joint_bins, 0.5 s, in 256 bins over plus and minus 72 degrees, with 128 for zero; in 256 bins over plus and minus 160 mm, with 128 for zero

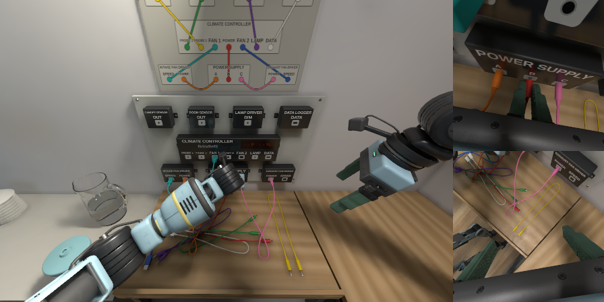R joints 106 68 -61 123 100 -90 3, 427 -271 306, 22 29 -93, 80 -60 1, 110. L joints 75 4 -58 84 11 -86 57, 629 -5 126, 68 0 -73, 0 -100 0, 10. Torso joints 447. Base. Head 0 34. Camera 178 0 580, 83 0 -55, 0 -100 0

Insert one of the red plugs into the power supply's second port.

128 128 128 128 128 128 128 254 129 127 128 124 127 131 128 0 128 128 128 128 128 128
